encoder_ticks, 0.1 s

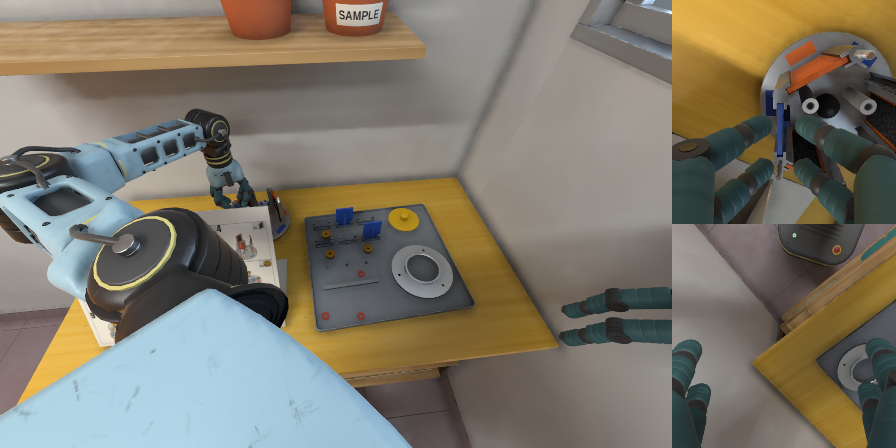R joints -47 147 65 110 -56 80 139, 402 -98 1161, 0 0 -100, -29 96 0, 112, tips 19 -66 131, 19 66 131, -19 66 131, -19 -66 131. L joints 101 118 -112 93 -96 79 -32, 229 637 946, -2 0 -100, 99 -15 -2, 15, tips 19 16 131, 19 -16 131, -19 -15 131, -19 16 131. Torso joints 773. Base. Head 49 50. Camera 102 61 1469, 42 49 -77, 76 -65 0
1518,3716,2782,3305,1408,2959,3626,112,19,-66,131,19,66,131,-19,66,131,-19,-66,131,3196,3385,778,3101,954,2952,1682,15,19,16,131,19,-16,131,-19,-15,131,-19,16,131,773,0,0,2048,2610,2616

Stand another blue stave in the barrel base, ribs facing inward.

1518,3716,2783,3302,1409,2961,3624,112,19,-66,131,19,66,131,-19,66,131,-19,-66,131,3215,3321,784,3146,959,2987,1936,15,19,16,131,19,-16,131,-19,-15,131,-19,16,131,772,0,0,2048,2609,2615
